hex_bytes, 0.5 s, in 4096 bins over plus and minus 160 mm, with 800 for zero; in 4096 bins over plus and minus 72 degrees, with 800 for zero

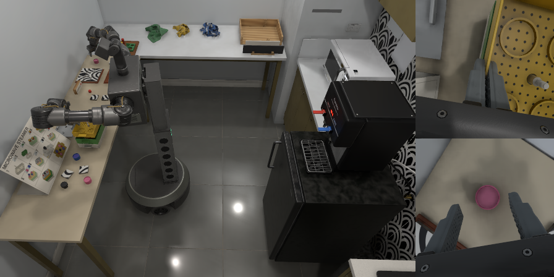R -997 1423 2216, -32 89 32, 71 0 70, 58. L -869 1386 1332, 2 93 37, 100 0 -5, 3. Base. Camera 1522, 0 76 65, 100 0 0

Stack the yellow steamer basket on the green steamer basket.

8008008008008008007887AB80A8F0800800800FFF800800800
